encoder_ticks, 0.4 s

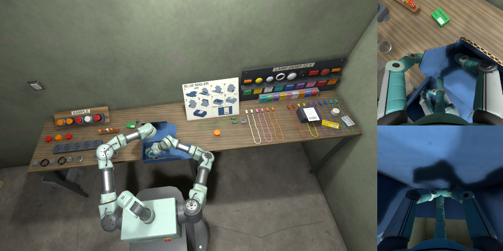R joints 69 22 -67 95 -110 70 73, 519 83 865, 5 75 -66, -89 34 32, 1, tips 0 -5 143, 5 8 144, -11 6 147. L joints 119 7 -116 81 -127 105 12, 626 97 990, 46 40 -79, 85 -47 25, 66, tips 0 41 147, 35 -21 147, -35 -21 147. Torso joints 245. Base. Camera -188 -295 2238, 55 4 -83, -9 -99 -10
2836,2303,1283,3130,791,2844,2882,1,0,-5,143,5,8,144,-11,6,147,3398,2128,729,2972,602,3243,2183,66,0,41,147,35,-21,147,-35,-21,147,245,0,0,2048

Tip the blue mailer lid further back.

2829,2301,1274,3126,789,2847,2882,7,0,-12,147,9,5,146,-10,6,147,3397,2009,700,2862,618,3298,2154,65,0,42,147,34,-18,146,-36,-21,147,245,0,0,2048
